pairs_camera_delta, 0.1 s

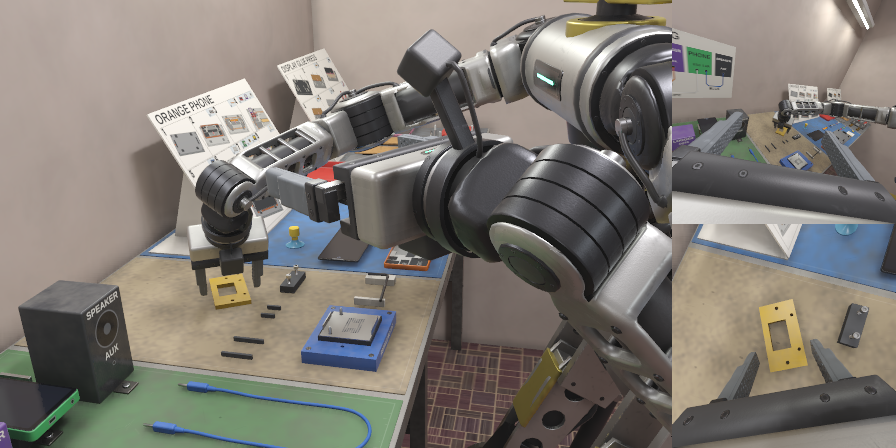R -166 91 1018, -9 66 75, 96 -13 24, 72. L 10 -45 504, -51 -21 83, 85 -27 45, 110. Base. Camera 466, -5 -94 -35

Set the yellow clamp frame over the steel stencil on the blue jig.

R: position x=+1 y=+10 z=+4 rotation rx=+0.0 ry=+0.0 rz=+0.3 | base forward=+0 left=+0 turn_left=+0.0
